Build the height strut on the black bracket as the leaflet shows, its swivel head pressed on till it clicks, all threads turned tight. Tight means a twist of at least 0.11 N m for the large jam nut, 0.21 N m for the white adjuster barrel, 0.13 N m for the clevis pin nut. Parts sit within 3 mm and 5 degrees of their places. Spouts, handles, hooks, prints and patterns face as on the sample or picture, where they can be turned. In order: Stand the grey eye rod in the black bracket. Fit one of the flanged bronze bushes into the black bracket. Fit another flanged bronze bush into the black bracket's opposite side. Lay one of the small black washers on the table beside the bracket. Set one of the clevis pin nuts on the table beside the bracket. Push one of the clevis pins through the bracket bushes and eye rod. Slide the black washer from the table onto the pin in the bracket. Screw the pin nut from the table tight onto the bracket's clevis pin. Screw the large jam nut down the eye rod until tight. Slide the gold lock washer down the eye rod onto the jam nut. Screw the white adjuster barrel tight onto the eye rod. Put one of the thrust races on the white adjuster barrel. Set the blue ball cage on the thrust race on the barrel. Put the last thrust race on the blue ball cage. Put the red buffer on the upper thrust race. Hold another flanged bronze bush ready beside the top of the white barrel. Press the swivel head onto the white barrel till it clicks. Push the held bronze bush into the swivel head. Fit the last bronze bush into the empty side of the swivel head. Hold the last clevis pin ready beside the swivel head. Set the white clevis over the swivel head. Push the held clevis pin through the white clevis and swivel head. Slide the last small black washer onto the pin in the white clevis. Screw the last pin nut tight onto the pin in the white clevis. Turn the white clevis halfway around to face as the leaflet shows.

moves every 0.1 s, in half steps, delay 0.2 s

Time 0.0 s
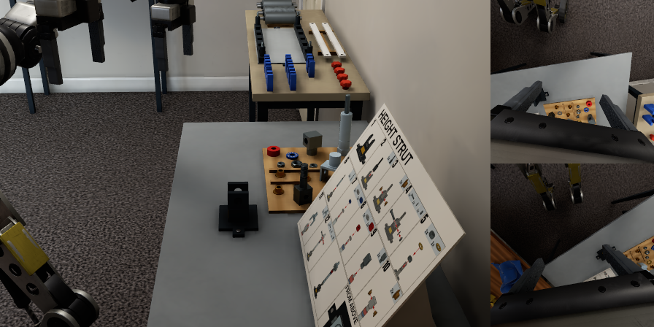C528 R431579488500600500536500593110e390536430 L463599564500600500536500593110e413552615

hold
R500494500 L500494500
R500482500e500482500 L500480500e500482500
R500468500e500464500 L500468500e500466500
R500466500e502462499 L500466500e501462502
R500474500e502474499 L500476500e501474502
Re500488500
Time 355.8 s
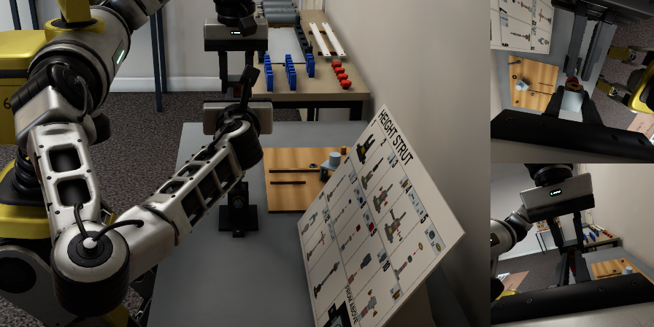C528 R497593500498500600600500502012e456604388 L497596509500600500400500498032e487538580

L500500500500500500513
hold
hold
hold
hold
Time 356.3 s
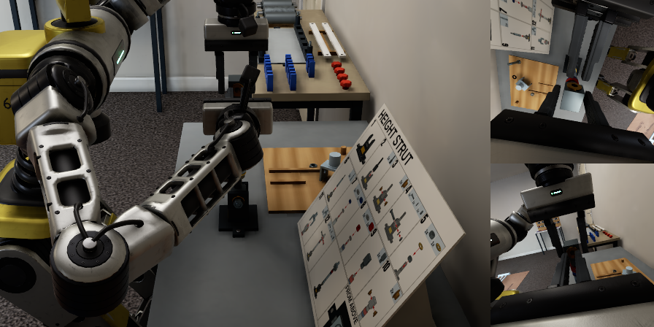C528 R497593500498500600600500502012e456604388 L497596509500600500400500498045e487538580

hold
R502500495 L500488500
R506500493 L500472500
R520500497 L500450500
R537500503500500500518 L500434500500500500477e481474496
R557502508 L503438501500496500500e481474495
R564502510 L509454501500488500500
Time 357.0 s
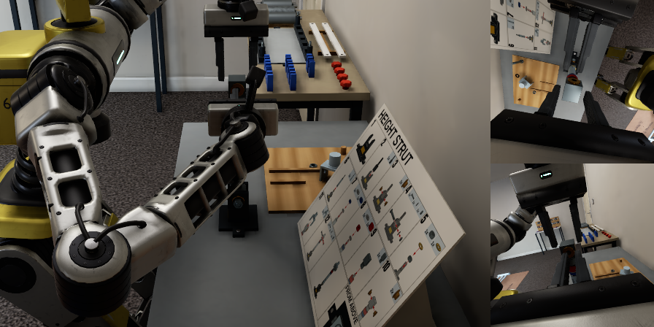C528 R500593499498500600600500502012e456605388 L497588509500600500400500498044e486536580

R552500508 L525478503500468500500
R532500505 L542502508500444500500
R514502503 L556524511500422500500
L569542512500404500500e503502492
L578556513500396500500e508504486
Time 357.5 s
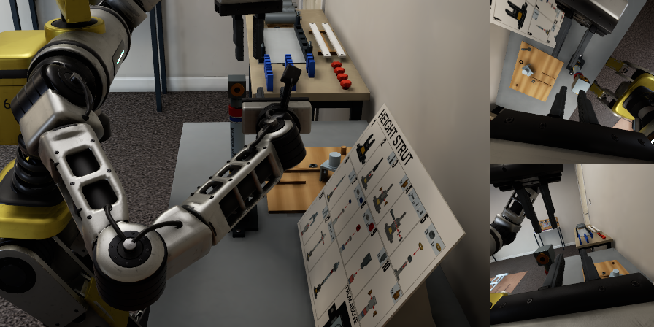C528 R513593501498500600600500502030e466608395 L502580510500600500404500474022e483532579

L580562514500392500500
L580566514500392500500
L580568514502392499500
L579570515502390499500
L579572515499390498500
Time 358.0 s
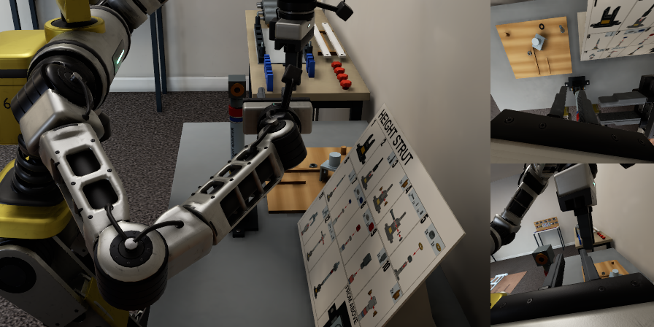C528 R513593501498500600600500502030e466608395 L525597514499600500479500402022e486534575

L580576514499392498500
L580576512501392497500
L580578512502392499500e534572466
L575580512500396500500e535588469
L563578512499412498500e529582470
